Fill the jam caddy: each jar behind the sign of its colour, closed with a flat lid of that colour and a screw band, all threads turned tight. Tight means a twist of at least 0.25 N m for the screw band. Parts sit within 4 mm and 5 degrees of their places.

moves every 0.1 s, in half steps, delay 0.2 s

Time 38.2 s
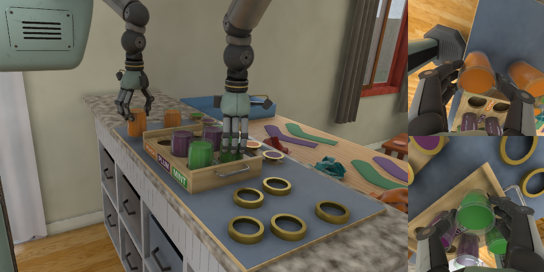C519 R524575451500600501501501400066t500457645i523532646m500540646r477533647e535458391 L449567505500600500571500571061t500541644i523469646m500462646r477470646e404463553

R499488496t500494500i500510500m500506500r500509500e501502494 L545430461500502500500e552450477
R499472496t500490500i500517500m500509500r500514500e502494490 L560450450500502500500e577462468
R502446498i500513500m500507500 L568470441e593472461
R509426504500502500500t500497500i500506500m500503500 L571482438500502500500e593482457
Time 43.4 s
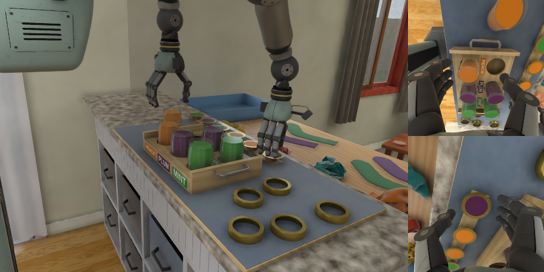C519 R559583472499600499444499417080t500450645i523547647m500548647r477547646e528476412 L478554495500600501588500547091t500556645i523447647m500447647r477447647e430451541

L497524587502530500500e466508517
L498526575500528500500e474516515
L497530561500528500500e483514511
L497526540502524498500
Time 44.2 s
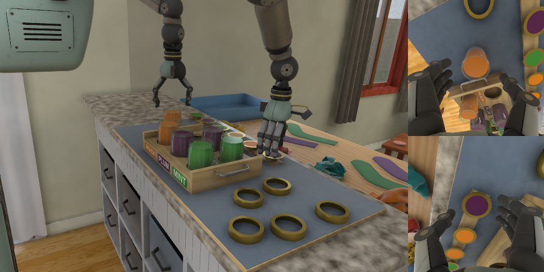C519 R559584472499600499444498417080t500450645i523547647m500548647r477547646e528476412 L477565525500600501600500508091t500555645i523447647m500447647r477447647e417455548

hold
hold
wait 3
L498526498t500496500i500503500m500502500r500503500
L498550498t500493500i500506500m500506500r500507500e513542505
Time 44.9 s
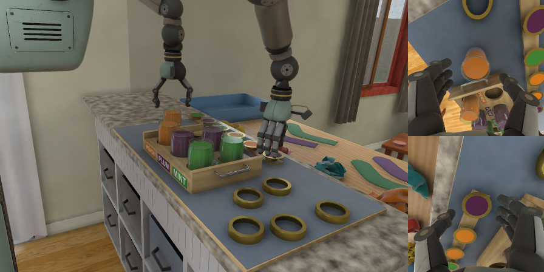C519 R559584472499600499444499417080t500450645i523547647m500548647r477547646e528476412 L477565525500600501600500508091t500555645i523447647m500447647r477447647e417455548

L498552498t500490500i500510500m500509500r500510500e511554506
L498540498t500490500i500511500m500511500r500511500
L498522498t500492500i500511500m500511500r500511500
L498506498t500494500i500511500m500511500r500512500
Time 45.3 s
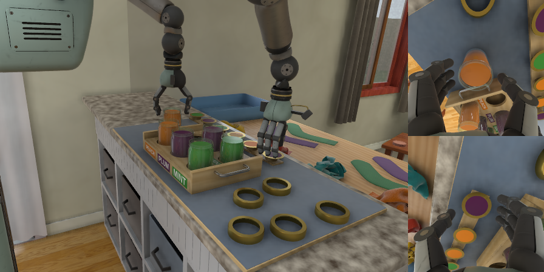C519 R559583472499600499444499417080t500450645i523547647m500548647r477547646e528476413 L477573525500600501600500508080t500550645i523452647m500452647r477453647e418462549

Lt500495500i500512500m500512500r500512500
Lt500493500i500506500m500499500r500505500
Lt500501500i500505500r500505500
Lt500495499i500503499m500504499
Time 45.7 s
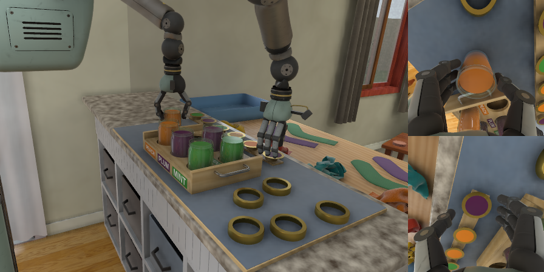C519 R559583472499600499444499417080t500450645i523547647m500548647r477547646e528476413 L477576525500600501600500508063t500543645i523466647m500461647r477466647e419465549

Lt500483497i500510498m500511498r500509498
L498496498t500471493i500515496m500517497r500514496
L498486498t500468492i500517496m500517497r500515496
L498472498500502500500t500468492i500518496m500518497r500516496
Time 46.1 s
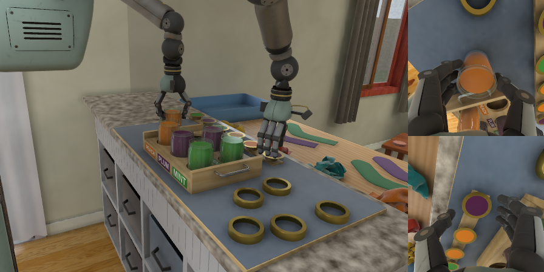C519 R559584472499600499444498417080t500450645i523547647m500548647r477547646e528476413 L477577525500600501600500508061t500541644i523468647m500462647r477470646e419465549

L500450498500508500500m500519497
L501428496500514500500
L508414483500520500500
L519414469500526500500
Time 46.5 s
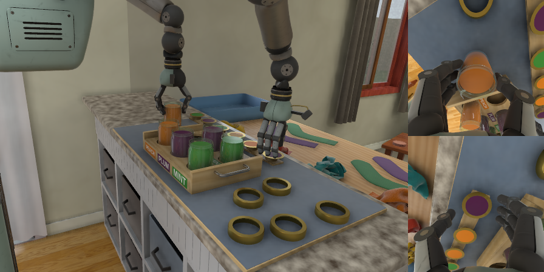C519 R559584472499600499444498417080t500450645i523547647m500548647r477547646e528476412 L477567525500600500600500502060t500540644i523468646m500462647r477470646e416460549

L534432448500530500500e539456474
L548452433500530500500
L554468424502528500500
L556480420500528500500
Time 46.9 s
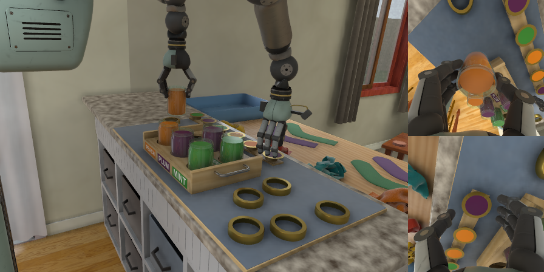C519 R559584472499600499444498417080t500450645i523547647m500548647r477547646e528476412 L484553516500600500598500482060t500540644i523468647m500462647r477470646e423451544

L552500421500530500500
L546518428500528500500
L537536443500528500500e564518459
L525548460500528498500e547526471
